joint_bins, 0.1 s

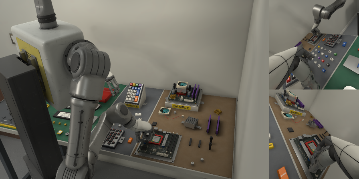R joints -29 12 -41 125 -43 -80 67, 305 -200 36, 2 -1 -100, 84 -54 2, 0, tips 18 39 122, 19 62 124, 7 48 68, -12 47 60. L joints 27 72 -65 139 58 -42 -12, 378 192 133, 0 0 -100, -14 99 0, 104, tips 9 10 133, 25 -112 135, 7 -113 135, -11 -113 131. Torso joints 906. Base. Camera -307 -903 880, 54 67 -51, 75 -66 -7

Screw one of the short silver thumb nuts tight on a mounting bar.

128 128 128 128 128 128 128 1 128 128 128 128 129 128 128 128 128 128 128 128 128 128 128 128 128 128 128 255 128 128 128 128 128 128 128 128 128 128 128 128 128 128 128 128
